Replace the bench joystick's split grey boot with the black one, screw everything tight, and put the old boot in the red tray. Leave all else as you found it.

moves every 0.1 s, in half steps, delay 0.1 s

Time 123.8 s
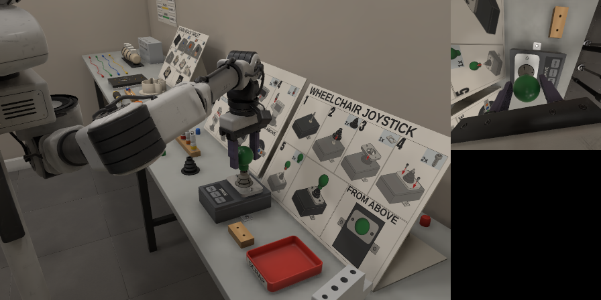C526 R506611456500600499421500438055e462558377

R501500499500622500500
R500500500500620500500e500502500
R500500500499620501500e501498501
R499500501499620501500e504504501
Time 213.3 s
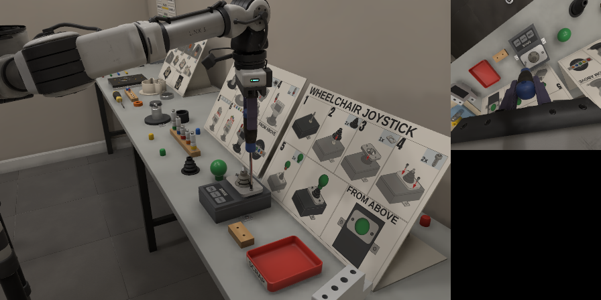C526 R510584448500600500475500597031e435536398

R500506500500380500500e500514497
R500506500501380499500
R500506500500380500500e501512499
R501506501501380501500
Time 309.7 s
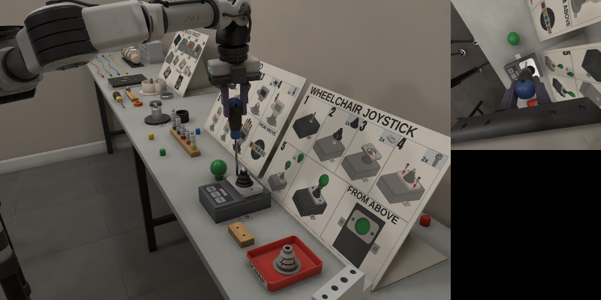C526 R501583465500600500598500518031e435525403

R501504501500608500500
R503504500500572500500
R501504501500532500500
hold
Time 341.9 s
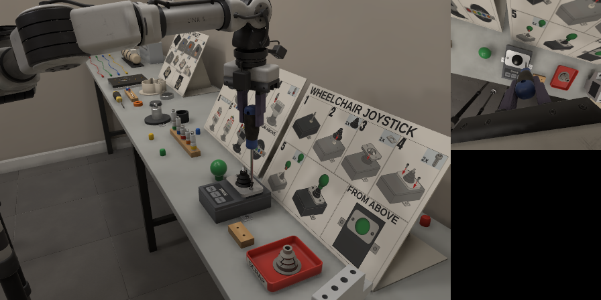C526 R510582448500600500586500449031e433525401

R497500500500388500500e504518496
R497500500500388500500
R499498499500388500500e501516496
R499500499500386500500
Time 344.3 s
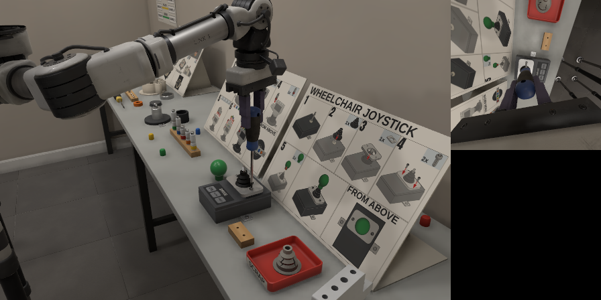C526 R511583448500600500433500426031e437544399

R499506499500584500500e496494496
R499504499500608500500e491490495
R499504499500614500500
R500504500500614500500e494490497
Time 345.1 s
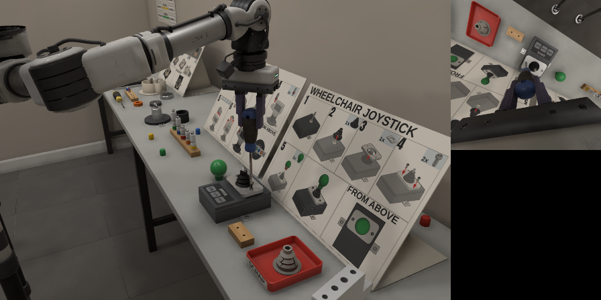C526 R510584447500600499412500548031e436541398

R499504501501614499500e493486496
R500504503500614500500
R500504503500614500500e497488500
R500504503500614500500
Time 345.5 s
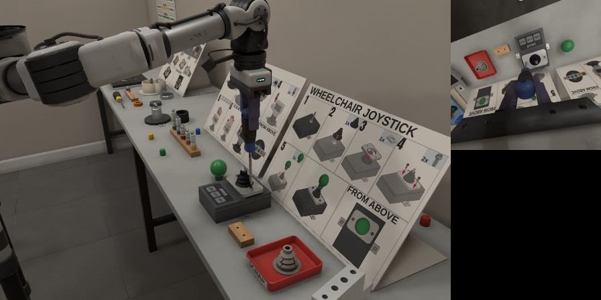C526 R509584448500600499472500596031e435538398

R500504503501614499500e496486499
R501504501500616500500
R503504503500616500500e496484502
R503504503500614500500
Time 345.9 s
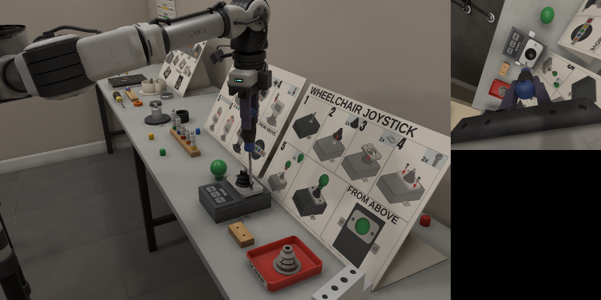C526 R509584448500600500548500588031e435536398

R503504503500614500500e497484503
R503504503500614500500
R501504501500614500500e493478502
R501504501500614500500
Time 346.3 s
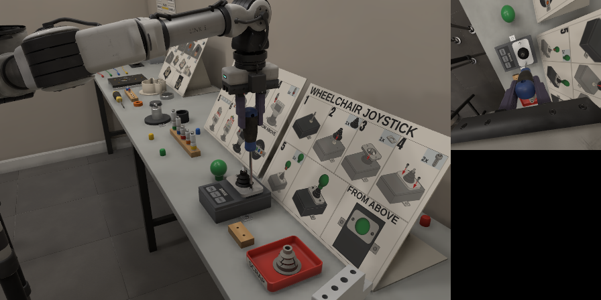C526 R510584448499600500596501528031e434533399

R501504501500614500500
R503504503500614500500e496480504
R504504501500608500500
R501504501500570500500
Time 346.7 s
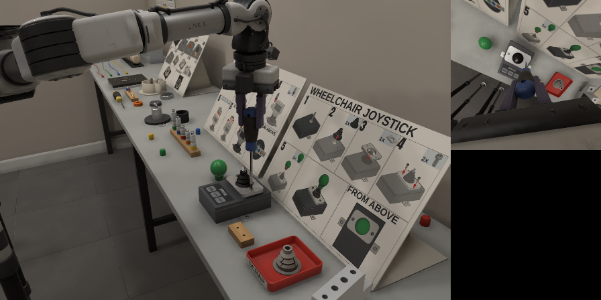C526 R510584448500600500588500452031e434529400

R501504501500530500500
hold
hold
R500498500
R500492500501492499500
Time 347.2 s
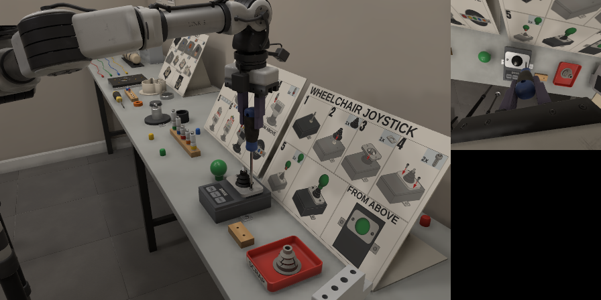C526 R510584448500600500575500434031e434527400

R500490500501456499500
R499494501500416500500e503512497
R499498501500392500500
R497500500500388500500e503514497
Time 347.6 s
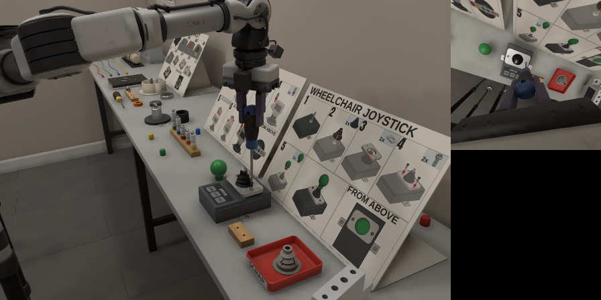C526 R510582448500600500591500458031e434529400

R499500499500388500500
R497498497500386500500e501516496
R499500499500386500500
R499500499500386500500e501516496
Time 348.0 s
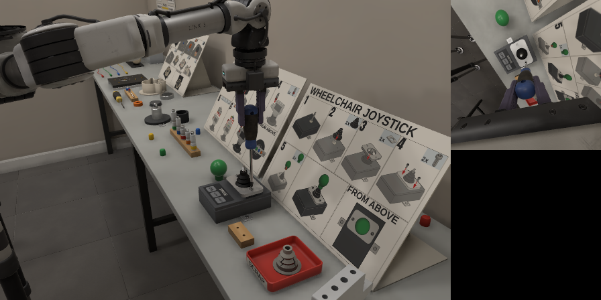C526 R510582448500600500594500534031e434532399

R499500499500388500500
R499500499501388499500e498510496
R499500499501388499500
R500500497499386499500
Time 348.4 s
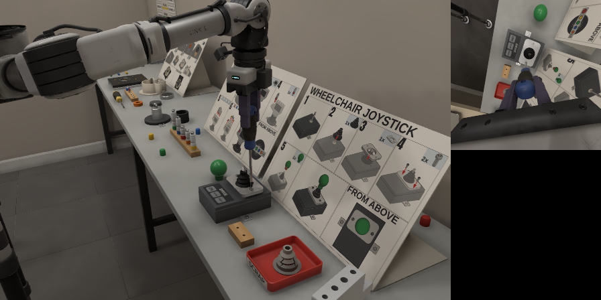C526 R509583448500600500543500591031e435536398

R501500499500386500500e503512500
R501500499500386500500
R503498497500388500500
R501500499500386500500e503512500
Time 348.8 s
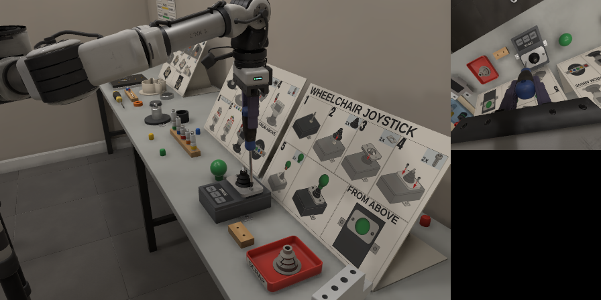C526 R510583448500600500466500594031e435538398

R503500500500386500500
R501500499500388497500e503508500
R503500500501388499500
R503500500500388500500e501506501
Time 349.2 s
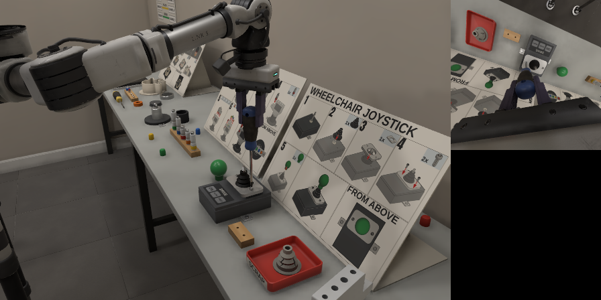C526 R510583447500600500409500542031e436541398

R501500501500386500500
R501498501500386497500e500502500
R501500501501386499500
R501500501500394500500e497494500
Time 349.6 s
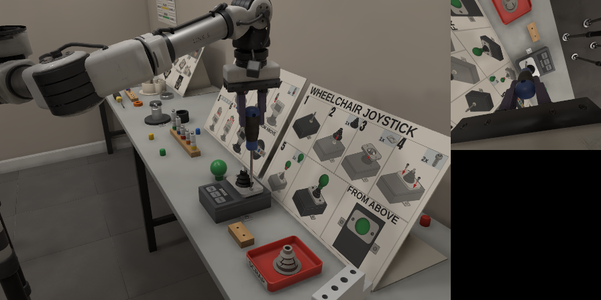C526 R510583448500600500406500466031e436543398

R501506501500430500500e497484500
R500510500499478499500
R499510499500538500500e493486496
R499506499500584500500e494488497
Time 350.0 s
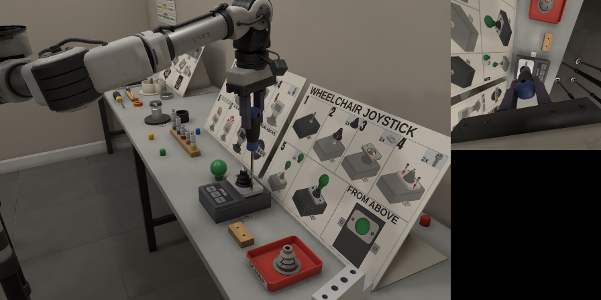C526 R511583448500600500434500425031e436541399

R500504500501610501500
R500504500500614500500e494490497
R500504500500614500500
R497504500501614499500e491486495
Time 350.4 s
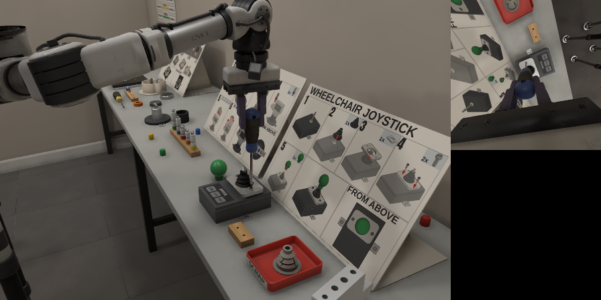C526 R510584447500600499402500481031e436538398

R499504501501614499500
R499504501500614500500e497488500
R500504503500614500500
R500504503500614500500e494484500
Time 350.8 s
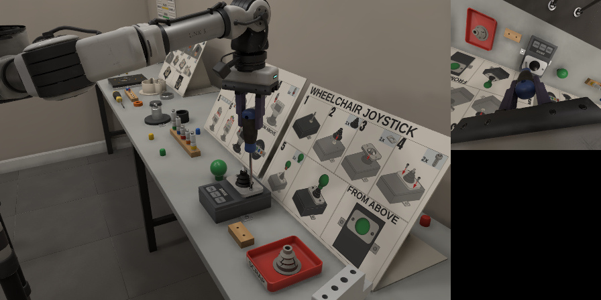C526 R510584447500600500417500556031e435536398

R500504503501614499500
R500504503501612499500e494482500
R500504503500612500500
R502504504500614500500
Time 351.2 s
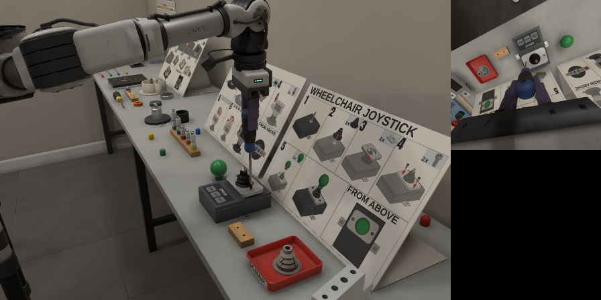C526 R509584447500600500481500598031e434533398

R502504504500614500500
R500504503500612500500
R501504501501612499500
R501504501500614500500e494482503
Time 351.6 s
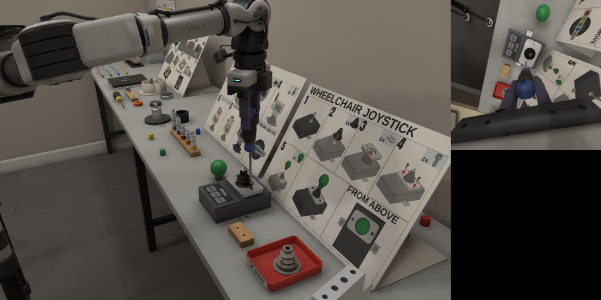C526 R509584448499600500556501583031e434530399

R503504503500614500500
R503504503500612500500e496476507
R503504503500612500500
R503504503500614500500e498476509
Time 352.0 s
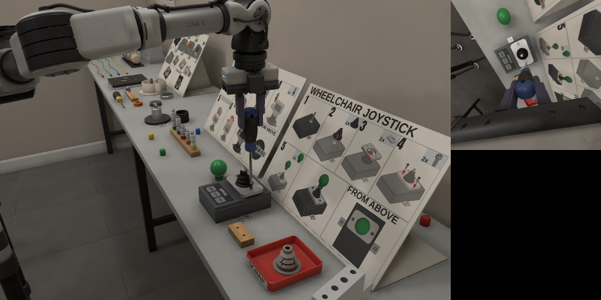C526 R510584448500600500598500519031e433527400

R503504503500614500500
R503504503500606500500
R501504501500568500500e497484506
R501504501500528500500
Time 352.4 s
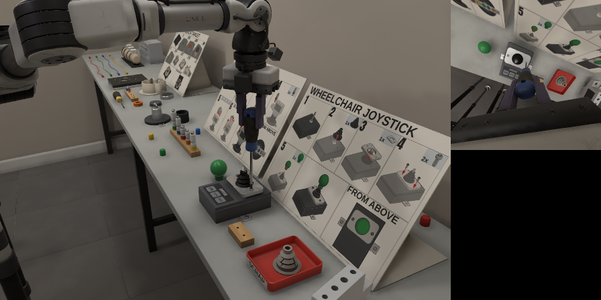C526 R510584448500600500584500445031e432522402

hold
hold
R500498500
R500492500501492499500
R500490500501456499500
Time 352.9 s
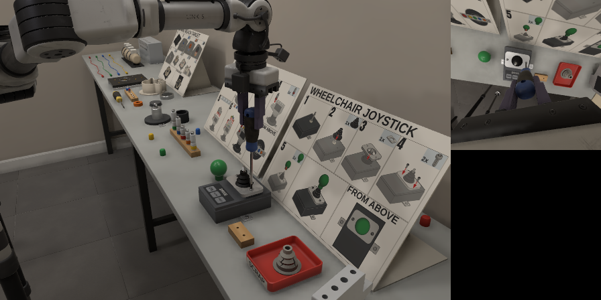C526 R510584448500600500576500435031e432521402

R499494501501416499500e503516494
R499500501500392500500
R497500500500386500500e504522493
R497498500500386500500
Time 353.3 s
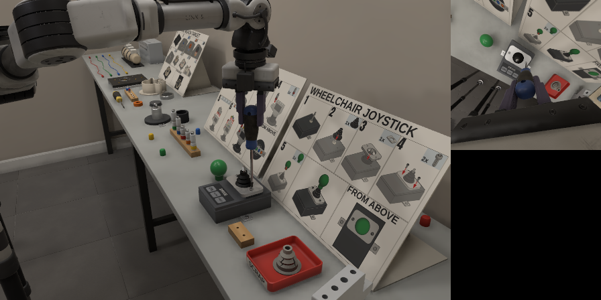C526 R510583448500600500597500477031e432524401

R499500499499388499500e504522493
R499500499500388500500
R499500499500386500500e503518494
R499500499500386500500
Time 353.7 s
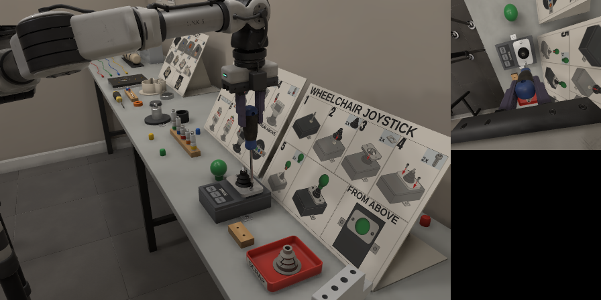C526 R510583448500600500585500552031e433528400

R499500499500388500500e501516496
R500500497500388500500
R500500497500386500500e501518496
R501500499501386499500e503516497
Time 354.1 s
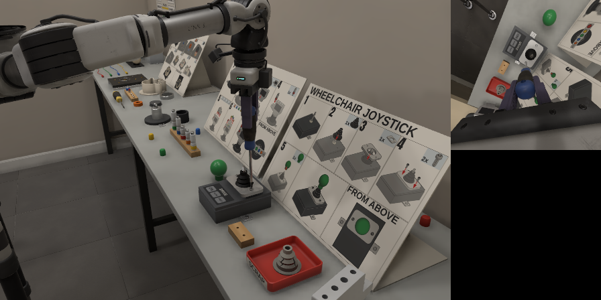C526 R510583448500600500523500597031e434532399

R501500499501386499500
R501500499500388500500e503512500
R501500499500388500500
R501498499499388499500e503510500
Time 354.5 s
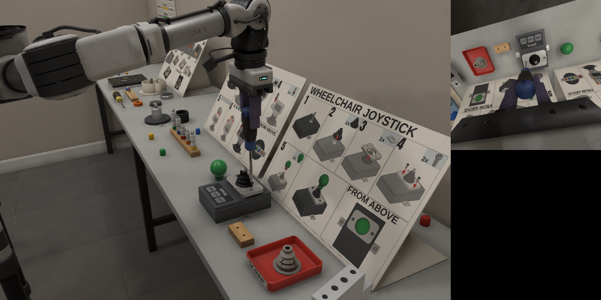C526 R510583448500600501447499585031e435536398

R501500499500386497500
R503500500501386499500e503510500
R503500500500386500500
R501498501499386499500e507510504
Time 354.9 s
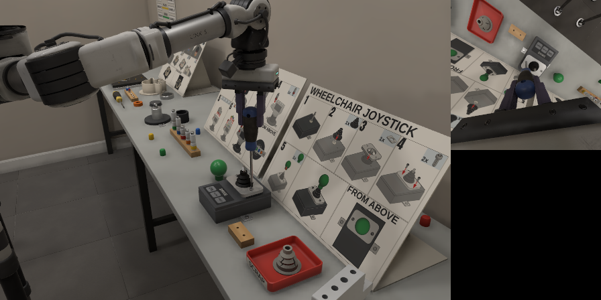C526 R510583447500600500403500523031e435539398

R501500501499388499500e506512503
R501500501500388500500e501504501
R501500501500394500500
R501506501501430499500
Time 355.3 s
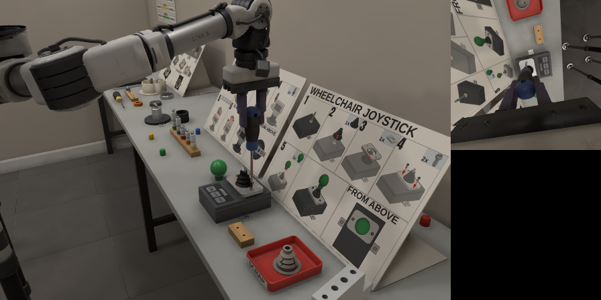C526 R510583448500600500415500448031e436541399

R500512500500478500500
R499510499500538500500
R500506500500584500500e497496497
R499504499500610500500e493486496
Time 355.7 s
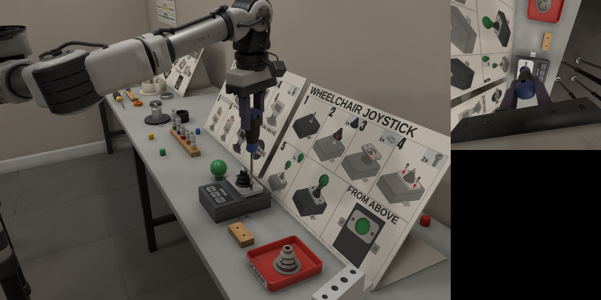C526 R510584448500600499428499431031e436542398

R499504499500616500500
R499504499501614499500e496494496
R500504500501614501500e494490497
R499504501500614500500
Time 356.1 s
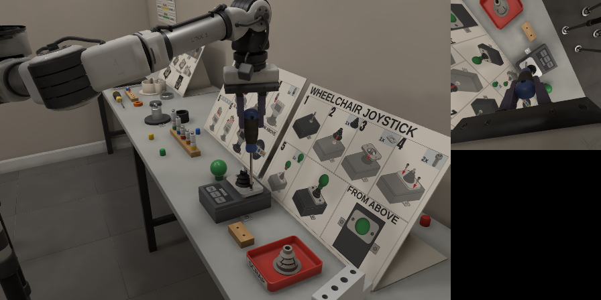C526 R510584447500600500400500501031e436540398

R499504501500614500500
R499504501500614500500e496488499
R500504503500616500500
R500504503500616500500e493482499
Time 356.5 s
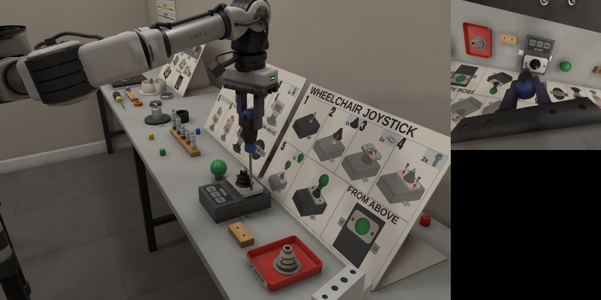C526 R510584447500600500430500571031e435538398

R500504503500614500500
R500504503501614499500
R500504503500614500500e494484500
R502504504500614500500
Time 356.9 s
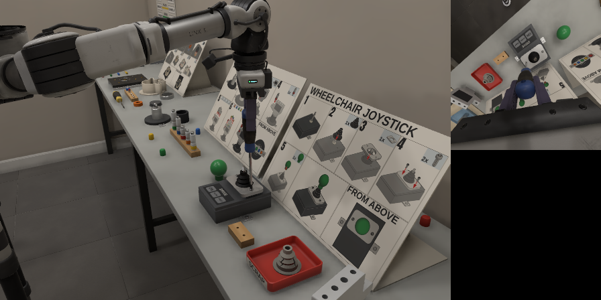C526 R509584448500600500502500600031e434535398

R502504504500614500500e494478503
R502504504500614500500
R503504503500614500500
R503504503500614500500e496480504
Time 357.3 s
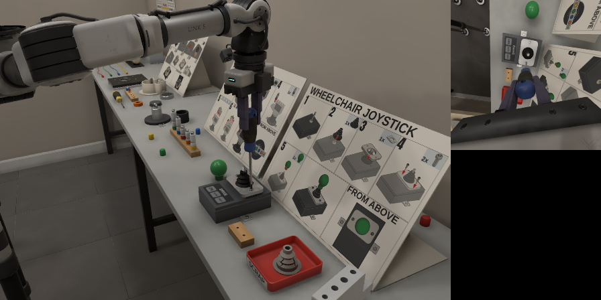C526 R509584448500600500572501569031e434531399

R503504503500614500500
R501504501499614499500
R501504501500614500500e496480504
R503504500500614500500
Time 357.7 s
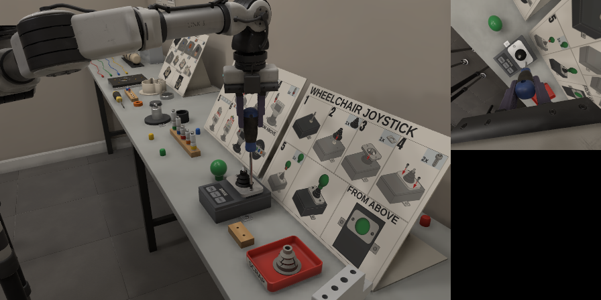C526 R510584448500600500600500497031e433527400

R503504500500606500500e496478507
R501504501500570500500
R501504501500530500500
hold
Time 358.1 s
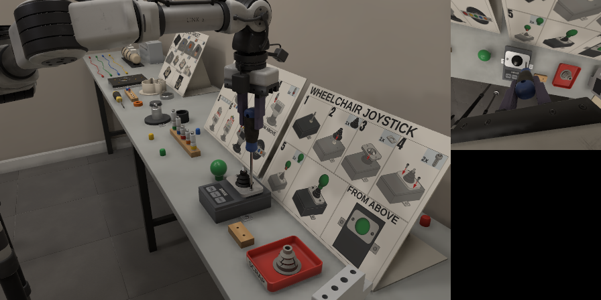C526 R510584448500600500576500435031e433523401

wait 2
R500498500
R500492500500492500500
R500490500500454500500e499502499
R499494501501414499500e501510496
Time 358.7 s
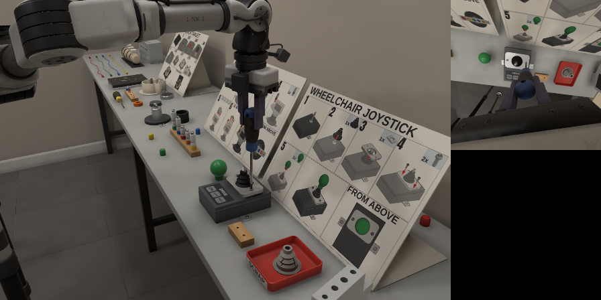C526 R510584448500600500575500433031e433523402

R499500501501392499500
R497500500500388500500
R497500500500388500500e504522493
R499498499500386500500
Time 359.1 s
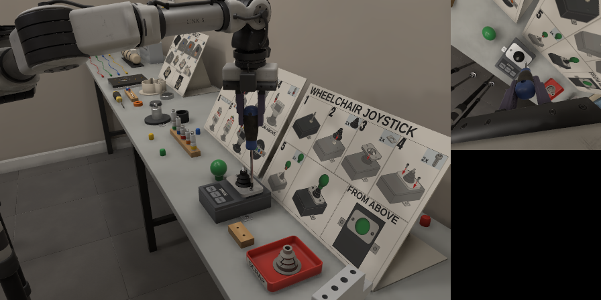C526 R510583448500600500600500493031e433527400

R499500499500386500500e504520496
R499500499500386500500
R499500499501388499500e501516496
R499498499501388499500
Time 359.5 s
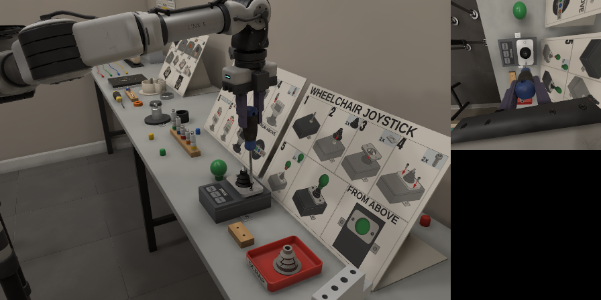C526 R510583448500600500575500566031e434531399

R500500497499388499500e503516497
R500500497499386499500e503516497
R500500497500386500500
R501500499500386500500e501512499
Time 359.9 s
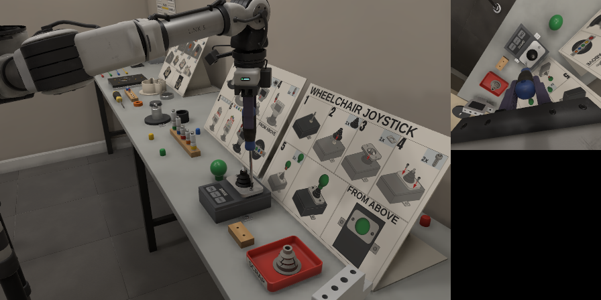C526 R510583448500600500507500600031e434534398

R503500500500386500500
R501500499500388500500e503510500
R501500499500388500500
R501500499501388499500e501510499
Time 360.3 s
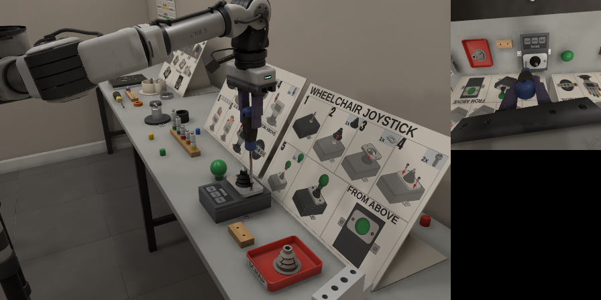C526 R510583447500600500434500575031e435537398

R503500500501386499500
R503498500499386499500e504512501
R501500501499386499500e506510503
R501500501500386500500
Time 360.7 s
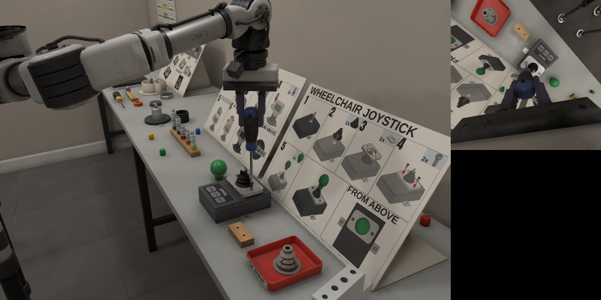C526 R510583447500600500400500507031e436540398

R501500501500388500500e500506500
R501500501501394499500
R501506501501430499500
R500512500500478500500
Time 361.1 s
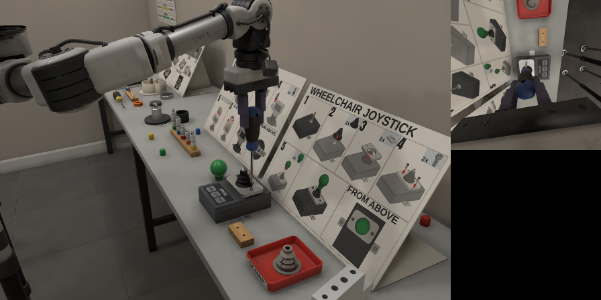C526 R511583448500600500424500435031e436542398

R500510500500536500500e499498499
R500506500500576500500e499496499
R499504499500598500500e497496497
R499504499500604500500e497496497
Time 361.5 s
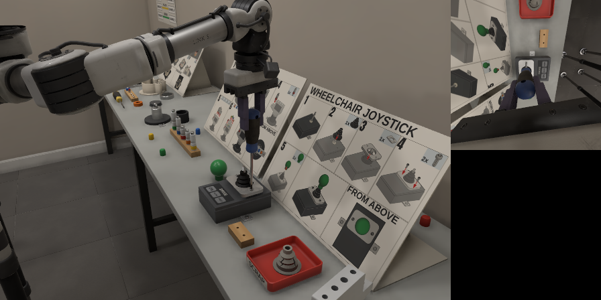C526 R510584447500600499417500445031e436542398

R499504499501606499500e491490495
R500504500501600499500
R500504500500566500500
R501504501500528500500
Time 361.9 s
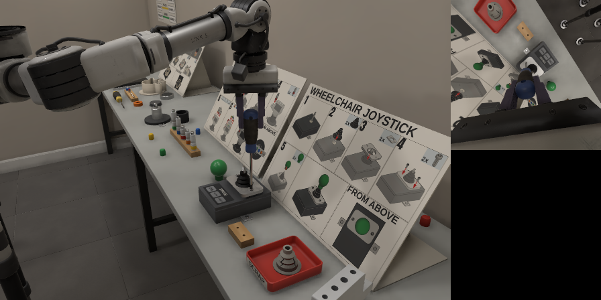C526 R510584447500600500401500512031e435540398

hold
hold
R500504500501540499500e497494497
R500504500501578499500
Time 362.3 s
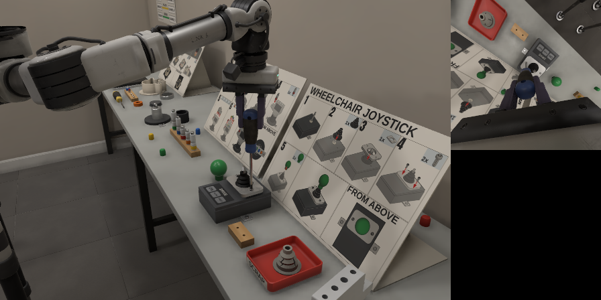C526 R510584447500600500403500523031e436540398

R500504500500600500500
R500504503500596500500e496490499
R501504501500564500500
hold
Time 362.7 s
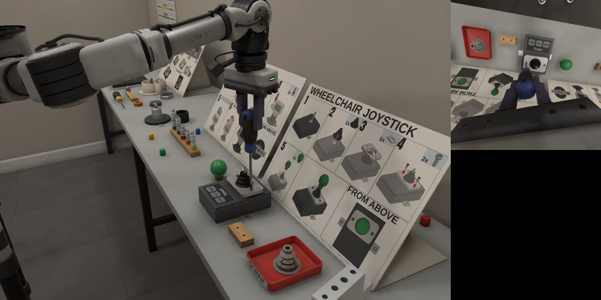C526 R510584447499600500432500573031e435539398

hold
hold
R500504503500540497500
R500504503499580499500e496492499
